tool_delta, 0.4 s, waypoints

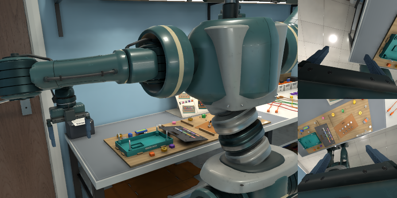R 357 35 1111, -3 100 2, 93 2 37, 110. L -291 325 808, 1 100 0, 88 -1 48, 110. Base. Camera 448, -1 24 97, 100 6 0

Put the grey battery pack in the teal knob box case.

R533602546509507552500 L500500500 B500500500
